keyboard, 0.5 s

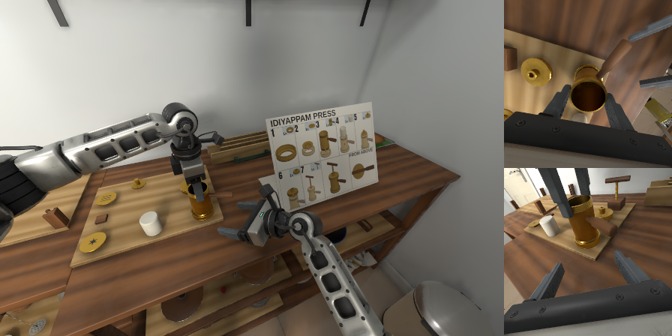R -54 427 332, -81 40 42, 46 0 89, 88. L -156 369 385, 0 100 2, 42 2 -91, 59. Base. Camera 481, 0 61 80, 100 0 0

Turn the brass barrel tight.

L> w1 e57 x11
